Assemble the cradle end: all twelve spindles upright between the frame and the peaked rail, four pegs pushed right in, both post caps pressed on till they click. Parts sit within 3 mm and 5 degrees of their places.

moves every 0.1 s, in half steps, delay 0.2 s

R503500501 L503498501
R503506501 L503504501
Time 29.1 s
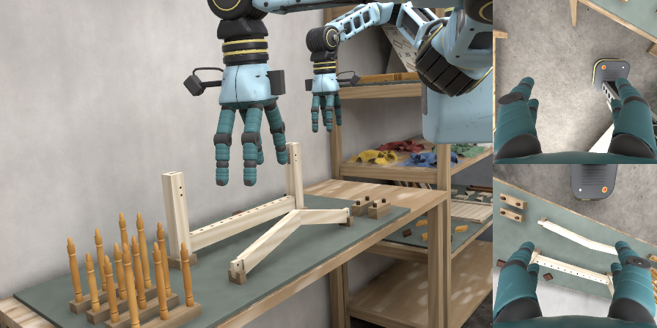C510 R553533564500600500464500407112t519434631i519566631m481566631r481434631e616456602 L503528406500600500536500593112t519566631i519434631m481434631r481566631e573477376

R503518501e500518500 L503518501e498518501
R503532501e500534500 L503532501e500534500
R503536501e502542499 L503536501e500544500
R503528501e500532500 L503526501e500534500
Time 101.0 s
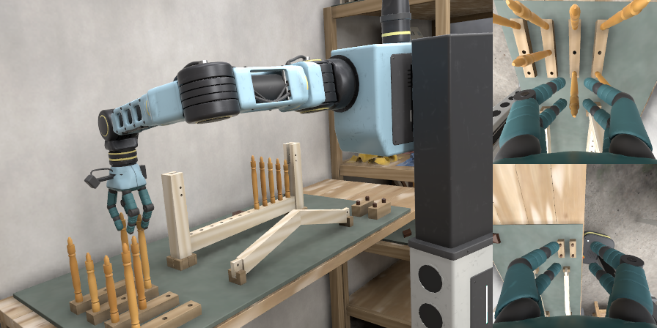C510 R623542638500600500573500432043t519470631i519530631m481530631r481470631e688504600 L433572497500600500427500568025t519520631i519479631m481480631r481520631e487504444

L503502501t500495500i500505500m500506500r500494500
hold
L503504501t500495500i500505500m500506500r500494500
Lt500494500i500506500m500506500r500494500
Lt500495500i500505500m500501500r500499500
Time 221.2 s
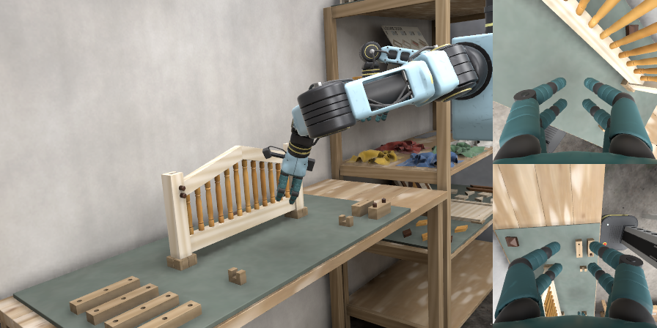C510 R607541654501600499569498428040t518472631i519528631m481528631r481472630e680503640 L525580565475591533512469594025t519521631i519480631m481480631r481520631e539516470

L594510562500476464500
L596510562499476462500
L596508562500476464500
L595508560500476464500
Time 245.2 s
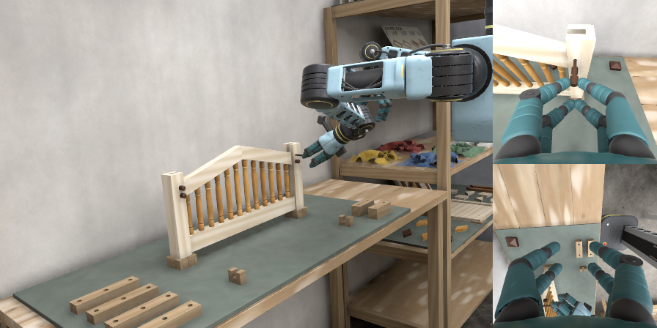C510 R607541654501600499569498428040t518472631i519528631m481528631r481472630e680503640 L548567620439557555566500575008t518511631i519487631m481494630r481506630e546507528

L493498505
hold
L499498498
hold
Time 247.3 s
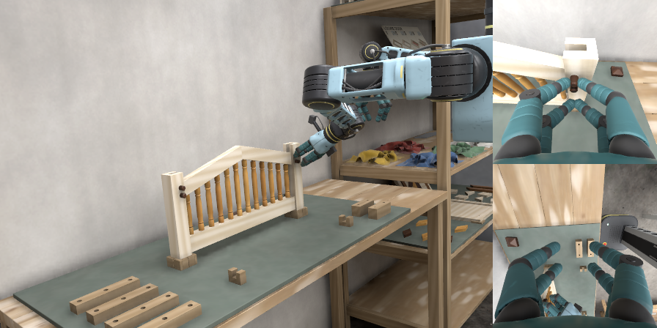C510 R607541654501600499569498428040t518472631i519528631m481528631r481472630e680503640 L541567626438557555566500575008t518511631i519487631m481494630r481506630e547508530

Rt500486500i500514500m500514500r500486500 Lt500498500i500504499m500503499r500497499
Lt500501500i500499500m500499500r500501500
Lt500503500i500497500m500497500r500503500
Rr500496500 Lt500505500i500495500m500495500r500505500
Lt500518499i500483499m500481500r500519500
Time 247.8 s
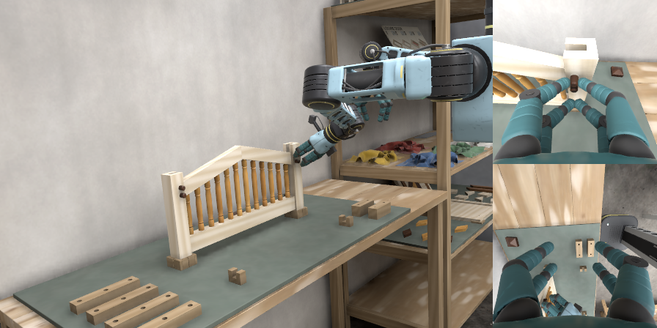C510 R607541654501600499569498428062t518460631i519539631m481538631r481462631e680503640 L541566626438556555566500575010t518512631i519486631m481493631r481507631e547508530

Lt500528499i500473500m500470500r500530500
Lt500535497m500472500r500528500
Lt500521499i500487500m500481500
Lt500504501r500509500
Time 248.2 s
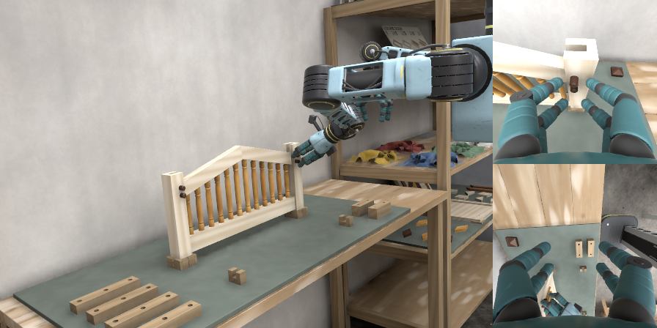C510 R607541654501600499569498428068t518458631i519542631m481542631r481458631e680503640 L541566626438556555566500575042t518529631i519470631m481477631r481523631e547508530

L506498494t500494502i500499500r500504500
R500502494 L523498475
R500506489 L543498455502498499500
R500508487 L550500444502490495500
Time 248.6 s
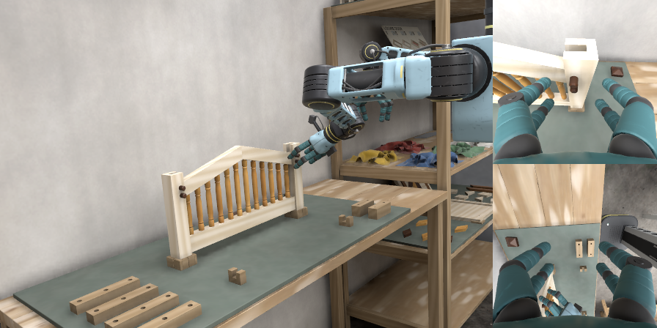C510 R607541654501600499569498428068t518458631i519542631m481542631r481458631e680503640 L542566625438556555566500575071t518545631i519458631m481459631r481541631e547508530

R501510485500502500500 L541500443504480488500
R500512483 L526502453507470483500
R498514482 L512502462508464480500
R498516482500502500500 L504502469508462480500
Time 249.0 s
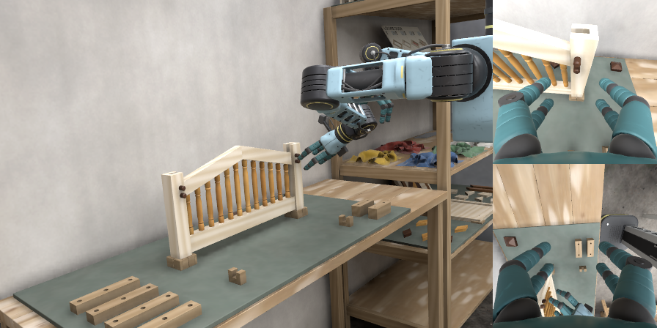C510 R607542652501600499569498428068t518458631i519542631m481542631r481458631e680504641 L549566617437557553563497578068t518542631i519458631m481458631r481542631e545508527

R497516480 L500502470508462480500
R498518477501502502500 L500500470508462480500
R500518475 L500500470508462480500
R500520475500502500500 L500500470508462480500
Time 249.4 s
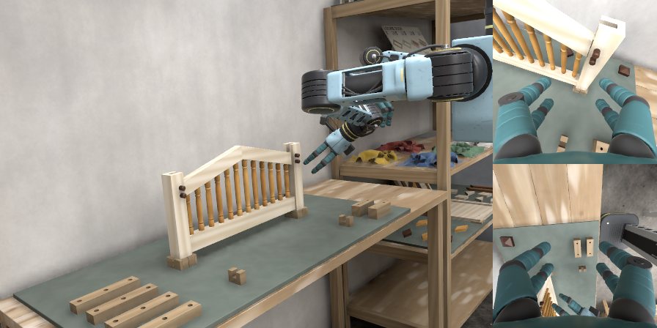C510 R607545649501600499568498427068t518458631i519542631m481542631r481458631e681505641 L551567611434563541542486589068t518542631i519458631m481458631r481542631e546511527

R498520477500502500500 L501500472508462480500
R498520477500502500500 L498502471508462480500
R498520475500502500500 L498502471508462480500
R498520475500502500500 L498500471508462480500
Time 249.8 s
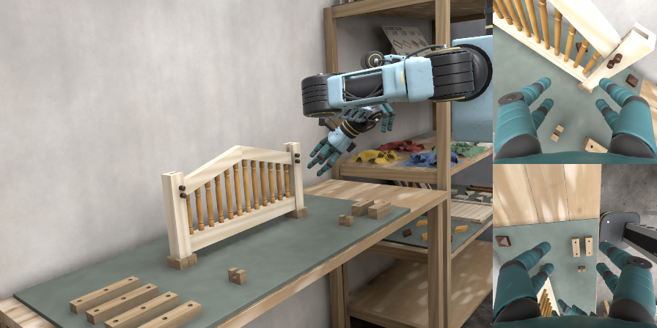C510 R607549646501600499567499426068t518458631i519542631m481542631r481458631e681507641 L551567606434570529518477596068t518542631i519458631m481458631r481542631e546513527

R498518475 L500500470508462480500
R498518477500502500500 L500500470508462480500
R498520477 L500500470508464480500
R500520477500502500500 L498500471508464480500
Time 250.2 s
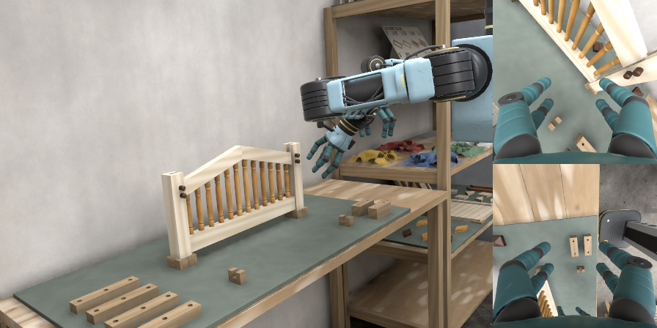C510 R606553642501600499567499425068t518458631i519542631m481542631r481458631e681509641 L550568600438577517491471595068t518542631i519458631m481458631r481542631e545515526

R500520475501502502500 L498500471509462482500
R498518475501502502500 L498502469508462480500
R498520477 L500502470508462480500
R498520477500502500500 L498500471508462480500
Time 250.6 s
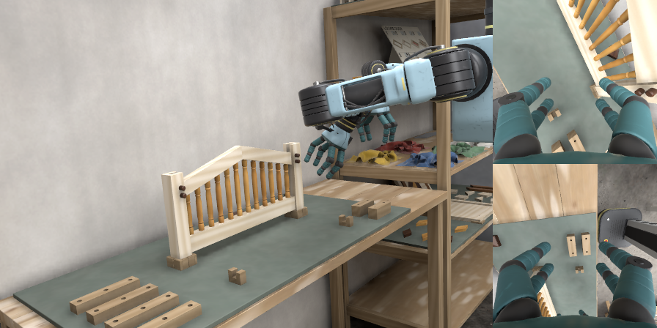C510 R606557638501600500566499425068t518458631i519542631m481542631r481458631e682510640 L550568595445583508466469589068t518542631i519458631m481458631r481542631e544518523

R498520477500504500500 L498500471508462480500
R498520477 L498500471508464480500
R498520477 L498502469508464480500e491502475
R500518477500502500500 L498502469508464480500e489494474
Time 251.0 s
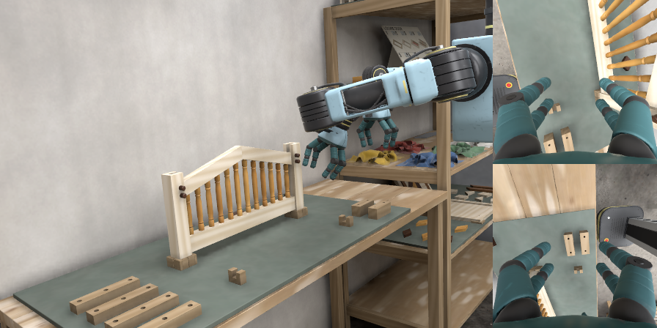C510 R605561634500600500564500423068t518458631i519542631m481542631r481458631e681512640 L550569590455589501442470576068t518542631i519458631m481458631r481542631e543520520

R498518477 L498500469508462480500e486486473
R499516479 L500500470508462480500
R500516481501502502500 L498500471508462480500
R500514483 L498502469508464480500
